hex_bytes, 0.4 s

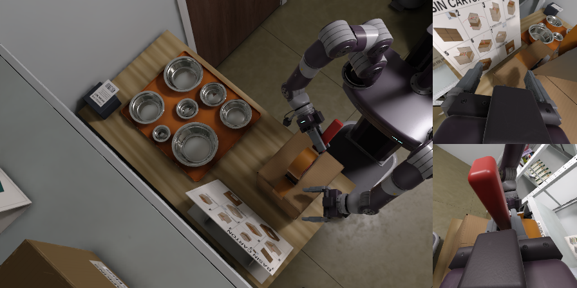R 268 1436 438, 44 27 -86, -49 -73 -48, 27. L 218 1559 259, -84 53 8, 8 -1 100, 94. Base. Camera 2649, -6 95 30, 100 7 0

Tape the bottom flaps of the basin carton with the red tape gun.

81E7EF7F58017FE7FCFED8088107E380980D81300E4BA7DB800
